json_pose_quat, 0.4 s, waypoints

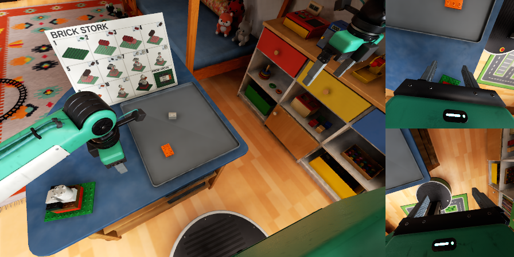R 422 -330 306, 0 0 -100, 0 -100 0, 110. L 466 267 114, 1 0 -100, -100 -10 -1, 64. Base. Camera 199 184 607, 49 -27 -83, -37 -92 8
{"right": {"position": [0.422, -0.330, 0.306], "rotation": [0.001, 1.000, 0.000, -0.001], "gripper": 0.110}, "left": {"position": [0.466, 0.267, 0.114], "rotation": [0.003, -0.740, 0.672, -0.002], "gripper": 0.064}, "base": [0.000, 0.000, 0.000]}

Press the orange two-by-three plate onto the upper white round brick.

{"right": {"position": [0.422, -0.331, 0.306], "rotation": [0.000, 1.000, 0.000, -0.001]}, "left": {"position": [0.497, 0.118, 0.051], "rotation": [0.000, -0.743, 0.669, -0.005]}}
